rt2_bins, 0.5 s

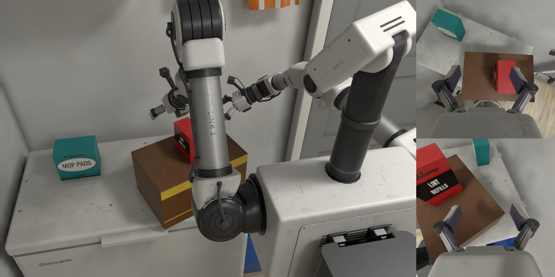R 716 112 282, 17 82 -55, 98 -20 0, 96. L 579 307 413, 62 25 -74, 38 -93 0, 96. Camera -411 368 1116, 75 -15 -64, -19 -98 0

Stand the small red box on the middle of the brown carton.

0 128 125 132 128 128 128 0 129 129 128 128 128 128 0
